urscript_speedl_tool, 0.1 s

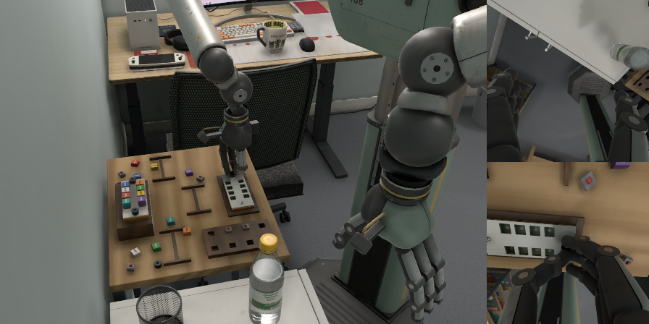R -13 772 996, 0 100 0, -38 0 92, 0, tips 0 -6 142, 23 1 144, 0 8 146, -23 3 145. L 200 535 458, 0 100 0, -65 0 76, 126, tips 0 76 145, 23 -74 147, 0 -74 147, -23 -74 147. Camera 1629, 0 60 80, 100 -1 0

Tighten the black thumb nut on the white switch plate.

speedl(in_tool([-0.002, -0.018, 0.000, 0.01, -0.01, 1.71]), a=5) # right
rq_move(255) # right
set_thumb([0.000, 0.015, -0.001]) # right
set_index([0.000, 0.000, 0.000]) # right
set_middle([0.000, -0.010, -0.004]) # right
set_ring([0.000, 0.000, 0.000]) # right
speedl(in_tool([0.000, 0.000, 0.000, 0.00, 0.00, 0.00]), a=5) # left
rq_move(0) # left
set_thumb([0.000, 0.000, 0.000]) # left
set_index([0.000, 0.000, 0.000]) # left
set_middle([0.000, 0.000, 0.000]) # left
set_ring([0.000, 0.000, 0.000]) # left
